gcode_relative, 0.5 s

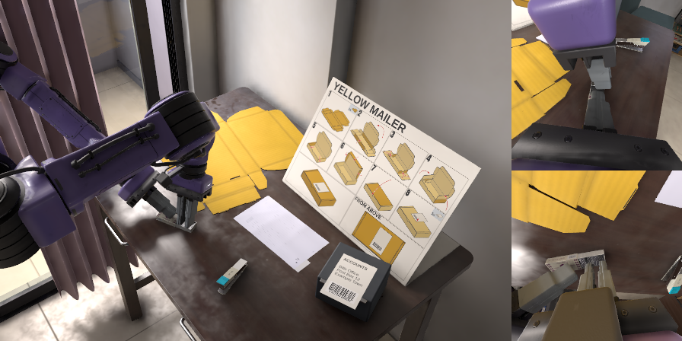R 453 -89 31, -32 -12 -94, 35 -94 1, 11. L 444 -43 30, 28 -78 -56, -94 -33 -1, 0. Base. Camera -12 -823 957, 51 54 -67, 73 -69 0

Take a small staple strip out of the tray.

T1 G91 G1 X0.9 Y0.4 Z-3.6
